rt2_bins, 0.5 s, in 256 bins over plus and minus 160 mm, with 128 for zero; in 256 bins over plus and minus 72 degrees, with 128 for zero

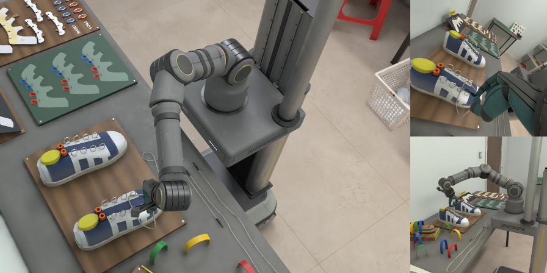R 463 212 976, 21 6 -97, -33 -93 -13, 0, tips 15 32 90, 16 45 91, 6 38 53. Base. Camera 720 670 2103, -37 -41 -83, -82 56 9

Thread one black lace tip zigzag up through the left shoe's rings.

0 155 103 117 151 136 71 255 128 128 128 128 128 128 128 128 128 128 128 128
